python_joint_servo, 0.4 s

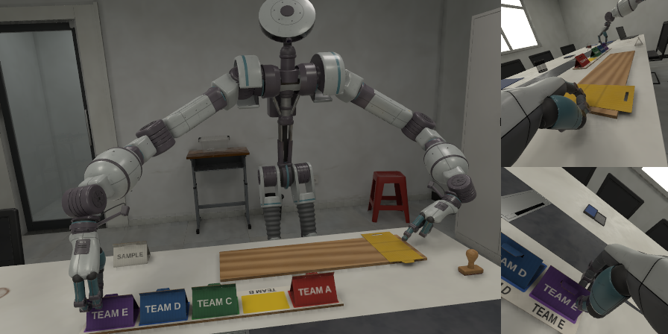R joints 54 54 -44 46 78 -49 -21, 731 -720 79, -12 -1 -99, 99 -1 -12, 15, tips 21 40 153, 30 76 155, 5 76 155. L joints 25 59 -42 86 122 -49 -66, 520 333 14, -15 -39 -91, -59 77 -24, 0, tips 44 -96 117, 40 -136 149, 7 -50 80. Torso joints 557. Base. Camera 1549 -427 564, -97 15 -21, 16 99 -6
right.servo_j([0.941, 0.949, -0.766, 0.802, 1.355, -0.849, -0.359])
right.gripper.move(0.015)
right.move_thumb(0.021, 0.040, 0.153)
right.move_index(0.030, 0.076, 0.155)
right.move_middle(0.005, 0.076, 0.155)
left.servo_j([0.437, 1.032, -0.730, 1.495, 2.121, -0.860, -1.151])
left.gripper.move(0.000)
left.move_thumb(0.044, -0.096, 0.117)
left.move_index(0.040, -0.136, 0.149)
left.move_middle(0.007, -0.050, 0.080)
torso.move(0.557)
base.move(0.000, 0.000, 0.000)

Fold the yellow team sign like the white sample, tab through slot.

right.servo_j([0.962, 0.967, -0.763, 0.834, 1.340, -0.884, -0.332])
right.gripper.move(0.043)
right.move_thumb(0.021, 0.024, 0.153)
right.move_index(0.030, 0.091, 0.155)
right.move_middle(0.005, 0.091, 0.155)
left.servo_j([0.437, 1.033, -0.730, 1.495, 2.121, -0.859, -1.151])
